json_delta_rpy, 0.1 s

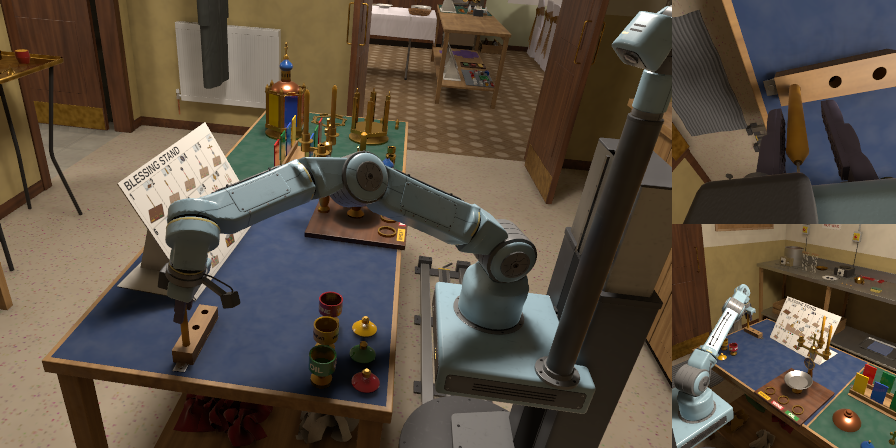R 682 343 108, 20 0 -98, 0 -100 0, 30. Base. Camera 331 1065 731, 9 -87 -48, -99 -14 6

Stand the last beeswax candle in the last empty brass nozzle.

{"arm": {"position": {"x": 0.5, "y": -0.4, "z": -0.4}}}
